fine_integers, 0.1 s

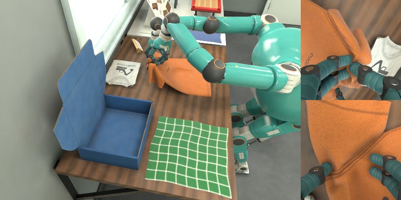R 698 -59 18, 0 0 -100, -100 6 0, 57, tips 0 -38 145, 12 36 146, -12 36 146. L 663 128 143, 26 0 -96, 88 40 24, 0, tips 0 6 142, 12 -6 144, -12 -7 144. Base. Camera 514 1051 825, 13 -68 -72, -98 -20 1
69764,-5932,1793,21557,-22847,27,5732,0,-3797,14530,1152,3649,14632,-1151,3642,14632,66256,12817,14283,15920,24352,2088,0,0,573,14233,1151,-613,14415,-1152,-667,14424,0,0,0

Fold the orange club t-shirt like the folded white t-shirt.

69803,-5947,1600,21517,-22872,41,5805,0,-3664,14532,1151,3594,14701,-1152,3715,14654,66292,12798,14213,15922,24356,2088,0,0,-1891,12637,1152,1317,13363,-1152,1310,13357,15,13,2
